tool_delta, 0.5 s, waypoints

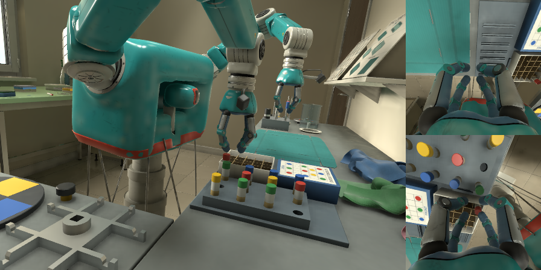R 84 144 561, -1 100 -2, -66 1 75, 30, tips 0 -22 123, 22 0 124, 0 22 123, -22 0 123. L 273 73 811, -2 100 0, 47 1 -88, 21, tips 0 17 123, 17 0 123, 0 -17 123, -17 0 123. Base. Camera 250, 2 22 98, 100 -8 0

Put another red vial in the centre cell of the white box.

R536428517499498499501t500499500i500500500m500500500r500500500 L500500500499500500501t500500500i500500500m500500500r500500500 B500500500
